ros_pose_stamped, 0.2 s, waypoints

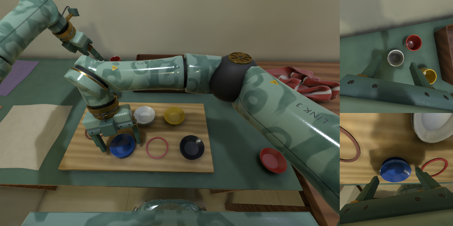R 339 150 52, -33 -8 -94, 26 -97 -1, 94. L 728 343 96, 34 -16 -93, -43 -90 0, 72. Base. Head 0 56. Camera 192 0 438, 56 0 -83, 0 -100 0
right_pose: {position: {x: 0.3386, y: 0.1500, z: 0.0520}, orientation: {x: 0.976, y: 0.128, z: -0.173, w: 0.016}}
right_gripper: {position: 0.0936}
left_pose: {position: {x: 0.7281, y: 0.3425, z: 0.0963}, orientation: {x: 0.957, y: -0.219, z: 0.188, w: 0.041}}
left_gripper: {position: 0.0718}
base: {forward: 0.0000, left: 0.0000, turn_left: 0.000}
head: {pan: 0.000, tilt: 0.978}

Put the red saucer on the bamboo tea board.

right_pose: {position: {x: 0.3392, y: 0.1371, z: 0.0755}, orientation: {x: 0.977, y: 0.124, z: -0.173, w: 0.015}}
left_pose: {position: {x: 0.7280, y: 0.3422, z: 0.0965}, orientation: {x: 0.957, y: -0.219, z: 0.188, w: 0.041}}
base: {forward: 0.0002, left: 0.0000, turn_left: 0.000}
